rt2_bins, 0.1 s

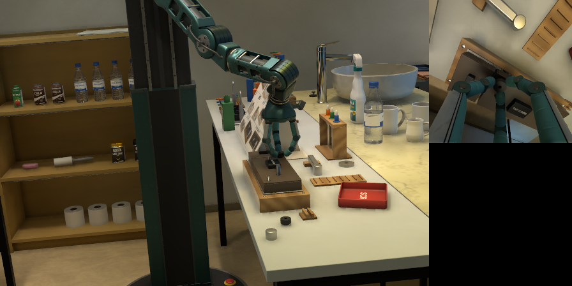R 384 329 913, 0 0 -100, 100 4 0, 23, tips 0 -20 153, 17 10 153, -17 10 152. Base. Camera 1933 43 1373, -96 6 -26, 8 99 -7

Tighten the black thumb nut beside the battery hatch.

0 129 128 127 127 128 121 245 128 129 126 125 127 125 131 126 125 128 128 128
